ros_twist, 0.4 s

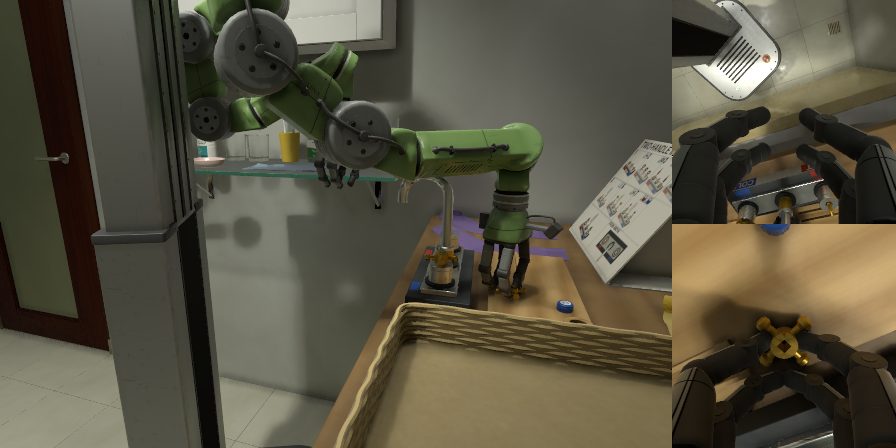R 528 -88 25, 0 0 -100, -77 -64 0, 18, tips 19 -16 146, 18 17 146, -18 6 142, -18 -6 142. L 244 170 191, 0 0 -100, 70 71 0, 24, tips 18 20 147, 18 -20 147, -18 -20 147, -18 20 147. Base. Camera 155 -793 345, 8 96 -26, 100 -9 -1

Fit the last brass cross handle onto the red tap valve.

right_twist: {linear: {x: 0.010, y: 0.058, z: 0.110}, angular: {x: 0.00, y: 0.00, z: -0.07}}
right_gripper: {position: 0.003}
right_thumb: {thumb_x: 0.000, thumb_y: -0.001, thumb_z: 0.002}
right_index: {index_x: 0.000, index_y: 0.000, index_z: 0.000}
right_middle: {middle_x: 0.000, middle_y: 0.002, middle_z: 0.003}
right_ring: {ring_x: 0.000, ring_y: 0.000, ring_z: 0.003}
left_twist: {linear: {x: 0.000, y: 0.000, z: 0.000}, angular: {x: 0.00, y: 0.00, z: 0.00}}
left_gripper: {position: 0.024}
left_thumb: {thumb_x: 0.000, thumb_y: 0.000, thumb_z: 0.000}
left_index: {index_x: 0.000, index_y: 0.000, index_z: 0.000}
left_middle: {middle_x: 0.000, middle_y: 0.000, middle_z: 0.000}
left_ring: {ring_x: 0.000, ring_y: 0.000, ring_z: 0.000}
cmd_vel: {linear: {x: 0.000, y: 0.000}, angular: {z: 0.000}}
